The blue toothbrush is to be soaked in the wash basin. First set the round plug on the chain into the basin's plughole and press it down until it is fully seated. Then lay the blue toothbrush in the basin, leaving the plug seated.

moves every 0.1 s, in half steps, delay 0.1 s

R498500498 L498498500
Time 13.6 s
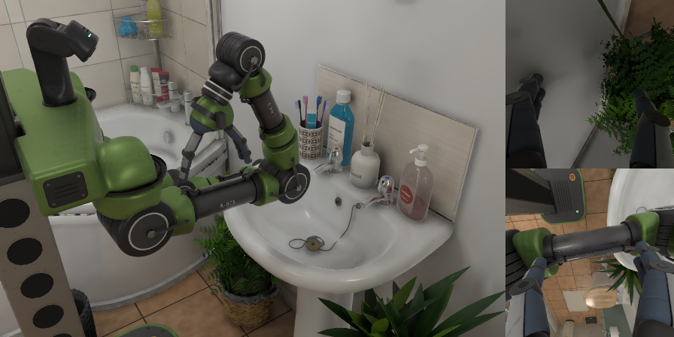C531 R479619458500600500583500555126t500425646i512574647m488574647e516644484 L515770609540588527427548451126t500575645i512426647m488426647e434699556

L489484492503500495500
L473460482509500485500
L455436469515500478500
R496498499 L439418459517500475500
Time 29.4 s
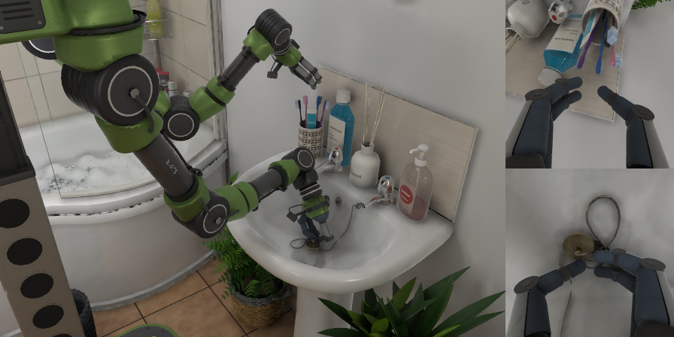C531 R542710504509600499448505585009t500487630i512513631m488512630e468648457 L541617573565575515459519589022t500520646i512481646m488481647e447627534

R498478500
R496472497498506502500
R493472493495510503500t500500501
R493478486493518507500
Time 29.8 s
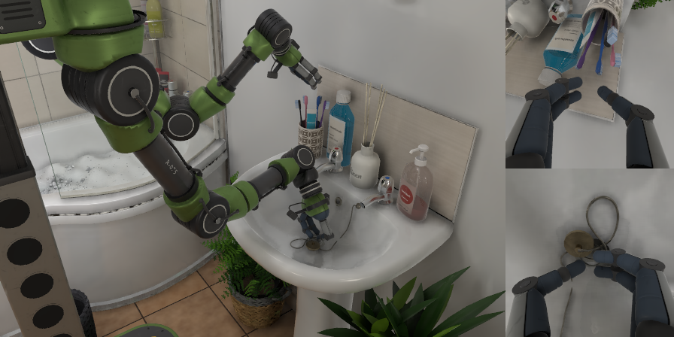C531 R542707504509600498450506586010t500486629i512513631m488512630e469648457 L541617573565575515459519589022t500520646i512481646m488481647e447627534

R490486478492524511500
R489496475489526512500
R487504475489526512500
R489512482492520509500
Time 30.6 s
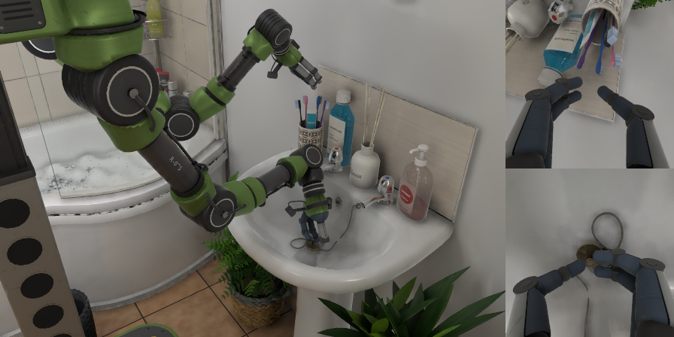C531 R540708499500600491465509593010t500486630i512513631m488512630e472646459 L541617573565575515459519589022t500520646i512481646m488481647e447627534

hold
hold
R498500500t500501500
hold
hold
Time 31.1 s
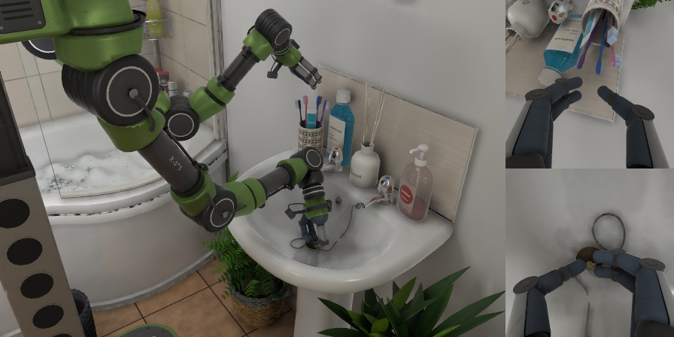C531 R540709499500600491465509593009t500486630i512513631m488512630e472646459 L541617573565575515459519589022t500520646i512481646m488481647e447627534

Rt500505500i500495500m500495501
hold
R498502500t500505500i500495500m500495500
Rt500505500i500495500m500494500
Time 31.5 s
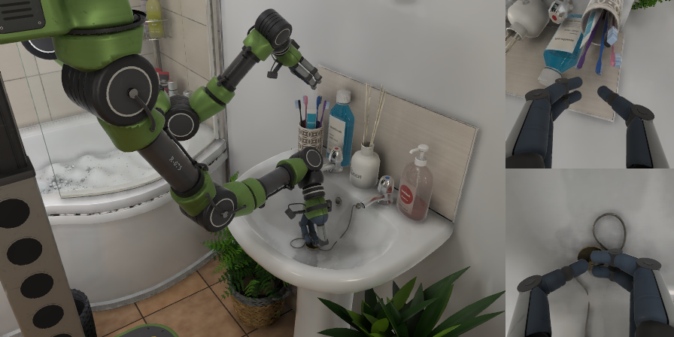C531 R540709499500600491465509593000t500491629i512508631m488508631e472646459 L541617573565575515459519589022t500520646i512481646m488481647e447627534

R498500500t500500501i500495500m500494500
Rt500499500i500495500m500495500
Ri500494499m500495499
Rt500502499i500499499m500499499
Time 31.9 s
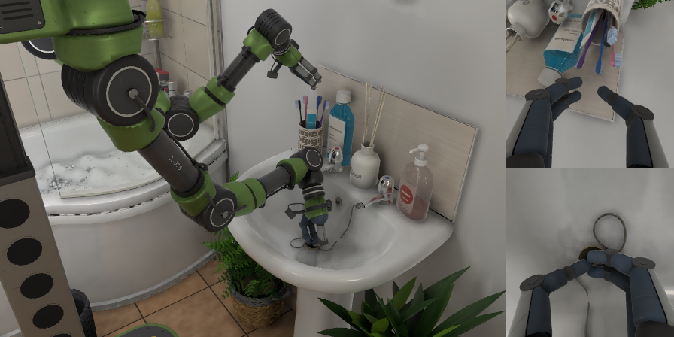C531 R540709499500600491465509593000t500491629i512503631m488502631e472646459 L541617573565575515459519589022t500520646i512481646m488481647e447627535

R498498500t500505498i500499498m500498498
R498498500t500507496i500498497m500497497
R498498500
Rt500502499i500499499m500500499
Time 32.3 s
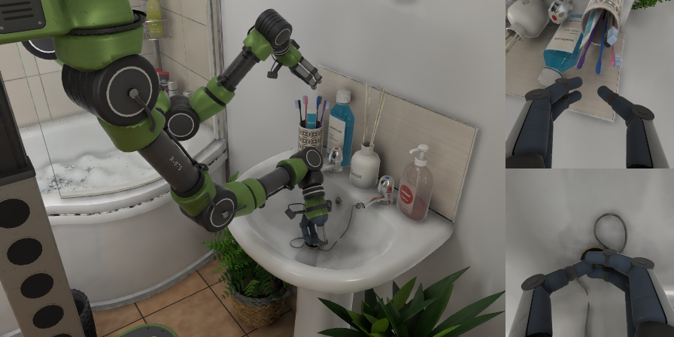C531 R540710499500600491465509593000t500495627i512503629m488502630e472646459 L541617573565575515459519589022t500520646i512481646m488481647e447627534

Ri500499500
hold
hold
Rt500502499i500498499m500498499
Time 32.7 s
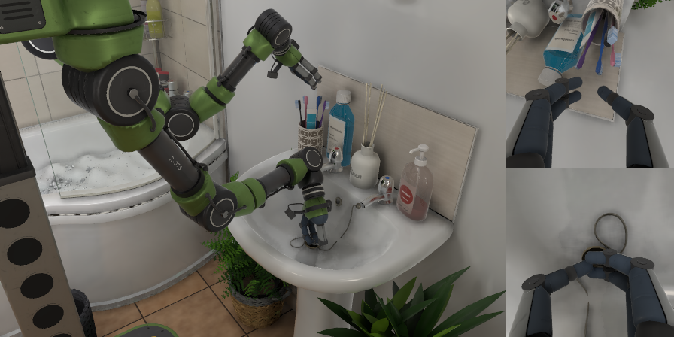C531 R540710499500600491465509593000t500496628i512503630m488502630e472646459 L541617573565575515459519589022t500520646i512481646m488481647e447627534

R498500500t500503499
R498502500t500503498i500497498m500497498
R500504500t500503498
R502504502504500499500i500497499m500496499
R505502507507500495500t500501500i500499500m500498500
R508502512511498494500
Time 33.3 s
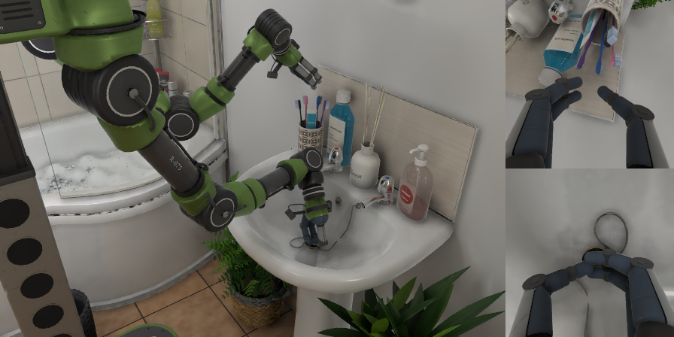C531 R540710499501600492465507593000t500496627i512502629m488502630e472646459 L541617573565575515459519589022t500520646i512481646m488481647e447627534

R509502514512498492500m500498499
R509500514514498493500t500502499i500498499m500497498
R510500512512500492500t500503499
R508500512512500492500t500503498m500496498
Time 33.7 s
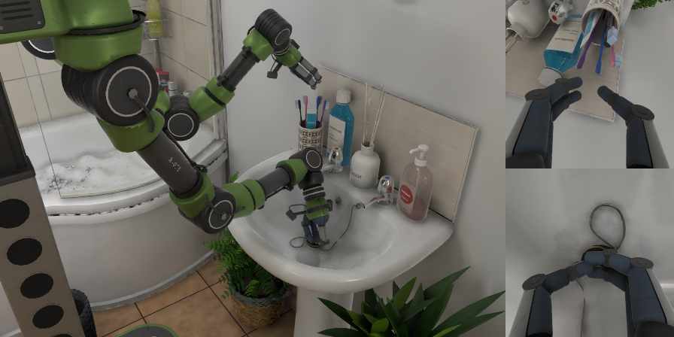C531 R542710501505600499465502594000t500496627i512502629m488502630e472646458 L541617573565575515459519589022t500520646i512481646m488481647e447627534

R506500509t500504498i500497499m500495498
hold
hold
hold
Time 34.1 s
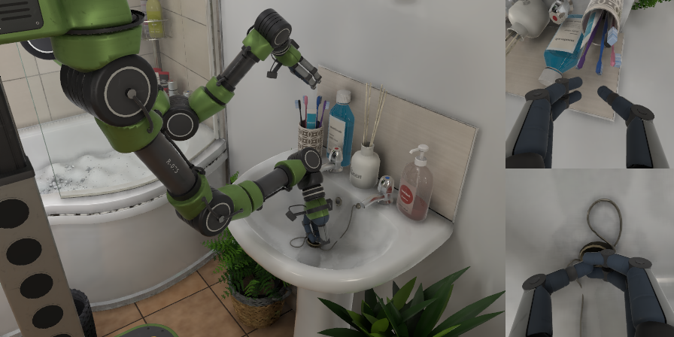C531 R542710502506600502465500594000t500496627i512500628m488501630e471647457 L541616573565575515459519589022t500520646i512481646m488481647e447627534

R503502505
hold
hold
R501500504
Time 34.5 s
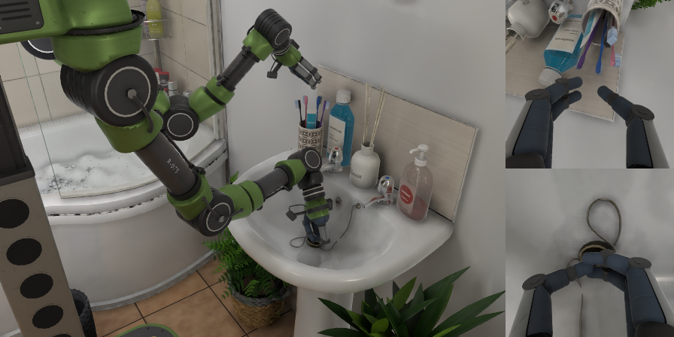C531 R542710502506600502465500594000t500496627i512500628m488501630e471647457 L541616573565575515459519589022t500520646i512481646m488481647e447627535

R501498504
R501498506
hold
R501502504t500505497
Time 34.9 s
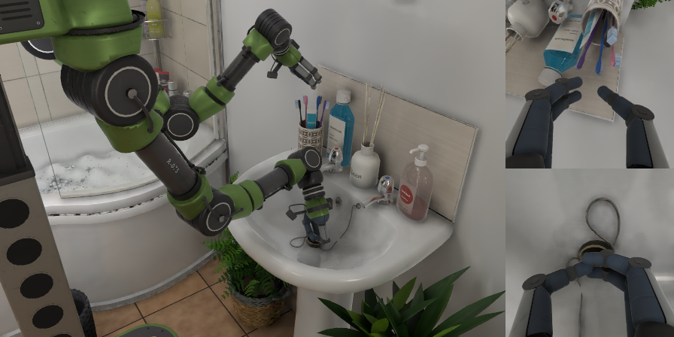C531 R542709503506600502465500594000t500496628i512500628m488501630e471647457 L541616573565575515459519589022t500520646i512481646m488481647e447627535

R502504502
R502508502m500496497
R502510502
R504512503
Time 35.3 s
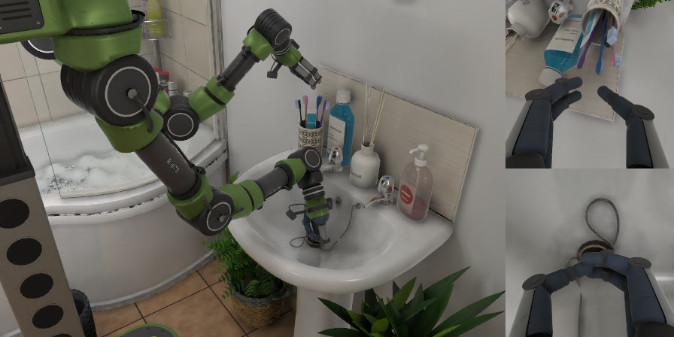C531 R542710503506600502465500594000t500496627i512500627m488501630e471647458 L541616573565575515459519589022t500520646i512481646m488481647e447627535

R504512503
hold
hold
hold
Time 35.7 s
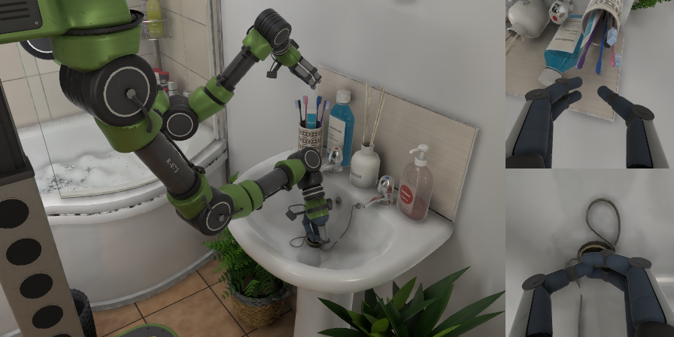C531 R542710503507600502465500594000t500496627i512500627m488501630e471647458 L541616573565575515459519589022t500520646i512481646m488481647e447627535

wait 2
R500504502t500502500i500502502m500499499
R496500499t500491502i500513504m500511501
R495494497t500483503i500521504m500524502
R495488497t500479503i500525504m500527501
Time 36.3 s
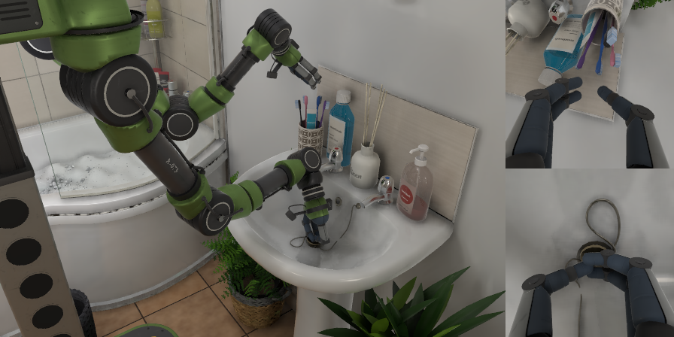C531 R542710503506600502465500594001t500489628i512505627m488510630e470647457 L541617573565575515459519589022t500520646i512481646m488481647e447627535

R496480499t500483501i500524504
R495476503t500487500i500522503
R495476505t500493500i500520502
R494476507i500514501
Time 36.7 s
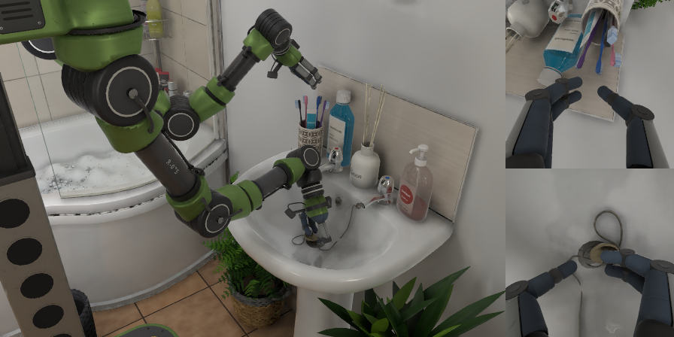C531 R541707503507600502465500594043t500470629i512532630m488529631e470647457 L541617573565575515459519589022t500520646i512481646m488481647e447627535

R495478505i500501501
R495484503i500494500
hold
hold
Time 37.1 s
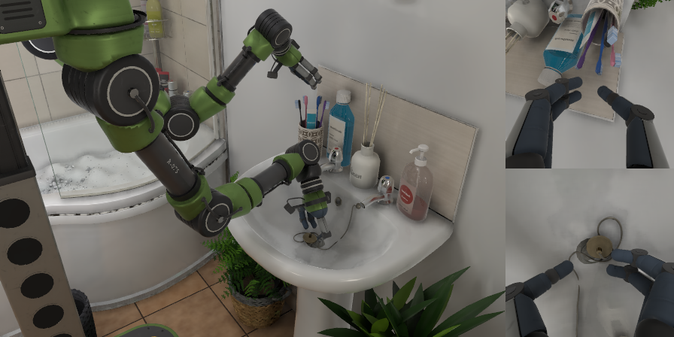C531 R541704504507600502465500594044t500470630i512533631m488529631e470647457 L541617573565575515459519589022t500520646i512481646m488481647e447627534

Ri500498500
hold
hold
R498498502500490500500t500497500i500502500m500503500
R496498501500478502500
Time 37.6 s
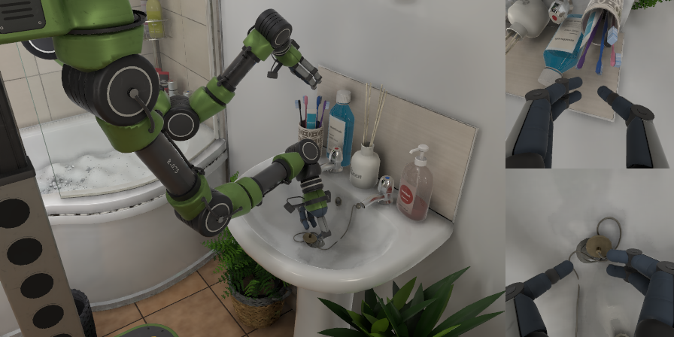C531 R541704504507600502464500593044t500469630i512530631m488530631e470647457 L541617573565575515459519589022t500520646i512481646m488481647e447627534

R495500503500466502500m500502500
R493500503501458504500
R495500505501454504500
R495500505501452504500
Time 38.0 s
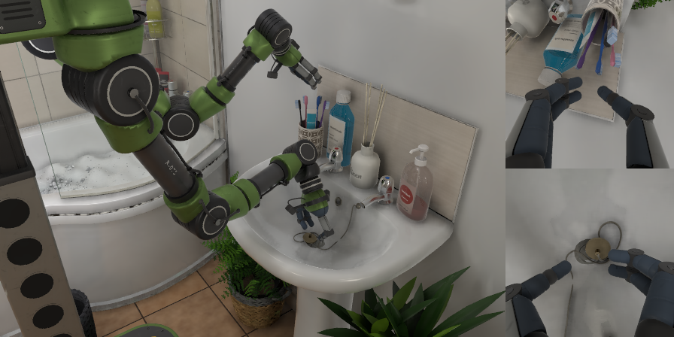C531 R540704504504600504444499583048t500467630i512532631m488532631e468649455 L541617573565575515459519589022t500520646i512481646m488481647e447627534

R495500503500452502500
R493500503500450502500
R493500505500450502500
R493500505499452504500
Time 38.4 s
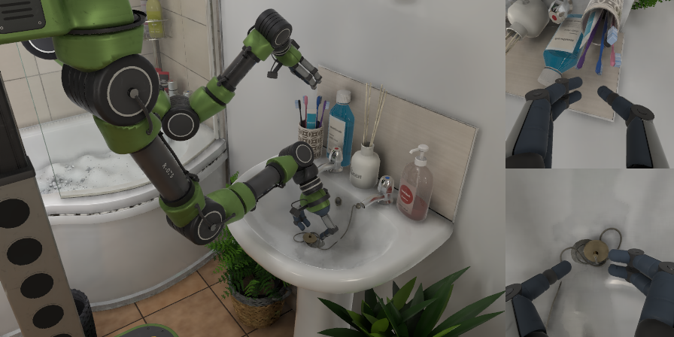C531 R539704505501600504424498565048t500467630i512532631m488532631e465650453 L541617573565575515459519589022t500520646i512481646m488481647e447627534

R495502505499452504500
R495504503499454504500
R495508503501460504500
R495512503502466502500
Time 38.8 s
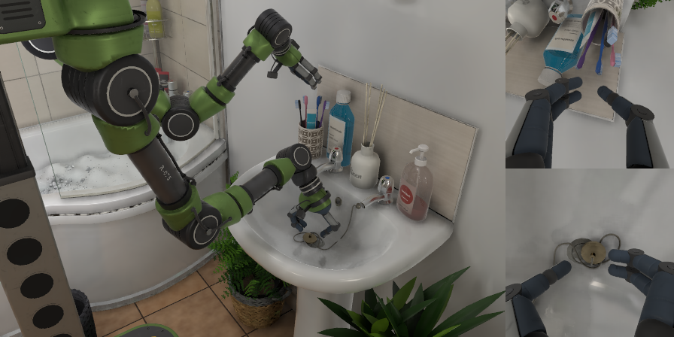C531 R539705506497600503411496546048t500467630i512532631m488532631e464651451 L541617573565575515459519589022t500520646i512481646m488481647e447627534

R495522503502478502500
R496528501500486500500
R496524499
hold
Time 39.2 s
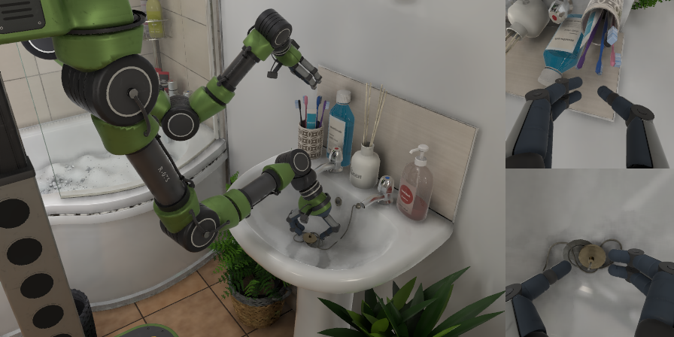C531 R538709506497600503408496538048t500467630i512532631m488532631e463652450 L541617573565575515459519589022t500520646i512481646m488481647e447627534

R498504500
hold
hold
R498500500
R500504500
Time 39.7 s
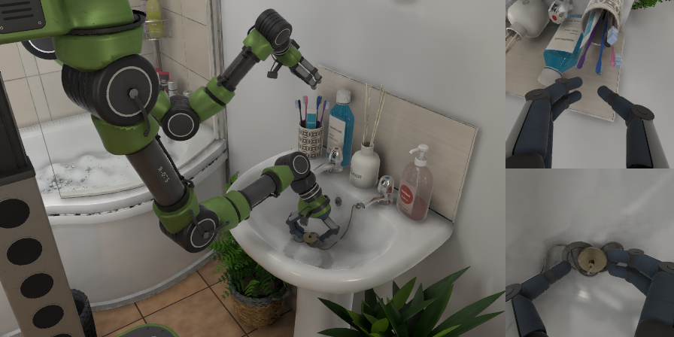C531 R538710506497600503408496538048t500467630i512532631m488532631e463652449 L541617573565575515459519589022t500520646i512481646m488481647e447627534

R500508500
R500510500
R498510500
R498510500
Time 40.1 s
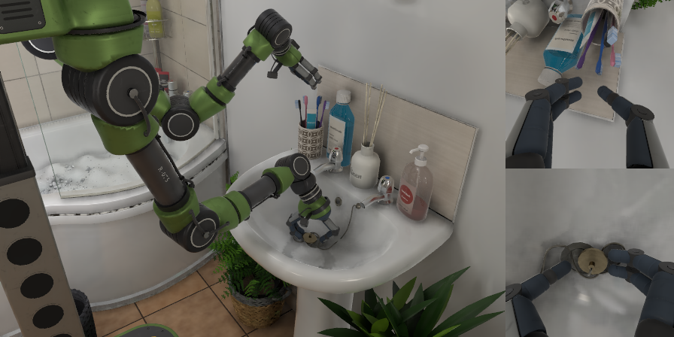C531 R538711506497600503408496538048t500467630i512532631m488532631e463652450 L541617573565575515459519589022t500520646i512481646m488481647e447627534

R498510500
R498510500
R496512499
R498498500
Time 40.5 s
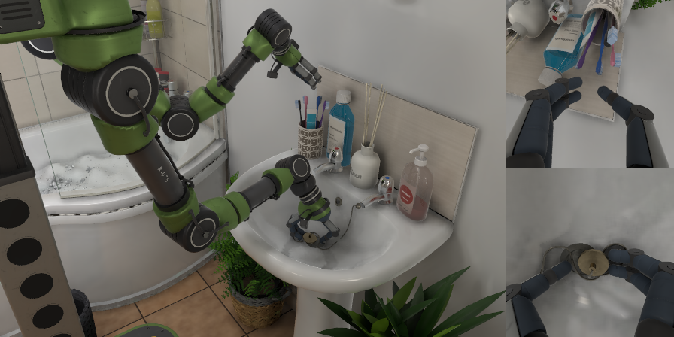C531 R539712506498600503408497538047t500468629i512532631m488532631e463652450 L541616573565575515459519589022t500520646i512481646m488481647e447627534

hold
hold
Rt500499501
hold
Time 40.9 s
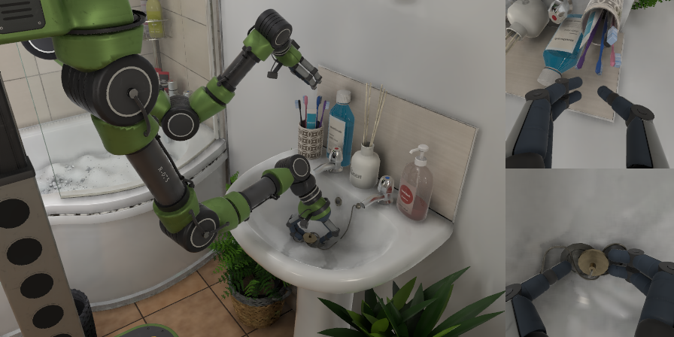C531 R539712506497600503408496538048t500467629i512532631m488532631e463652450 L541617573565575515459519589022t500520646i512481646m488481647e447627535

Rt500499501
Rt500505501i500495500m500495500
R498500500t500505500
Rt500505500i500495500m500495500
Rt500505500i500495500m500495500
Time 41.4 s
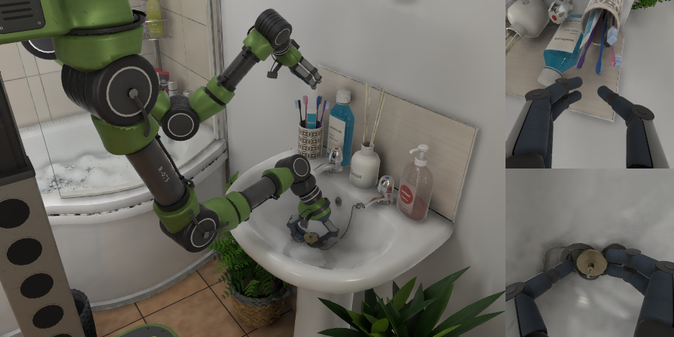C531 R539712506497600503408496538038t500472630i512527631m488527631e463652450 L541617573565575515459519589022t500520646i512481646m488481647e447627535

Rt500505500i500495500m500495500
Rt500502500i500495500m500495500
Rt500502499i500499499m500499499
Rt500504498i500498499m500498499
R498500500t500507497i500497498m500497498
Rt500504498i500498499m500497499
Rt500504498i500497499
hold
